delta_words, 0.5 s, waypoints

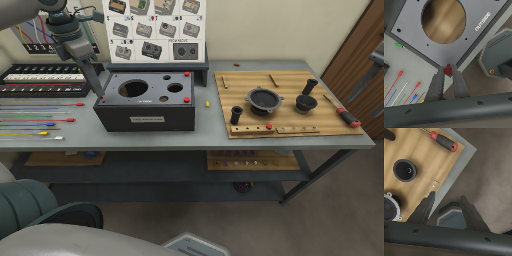R 504 343 375, 0 100 0, 44 0 -90, 62. L -304 345 448, 0 100 0, 72 0 -70, 18. Base. Camera 1323, 0 77 64, 100 0 0

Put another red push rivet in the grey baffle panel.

R right 0 tipaway 0 L right 2 down 12 near 2 close 18 B500500500
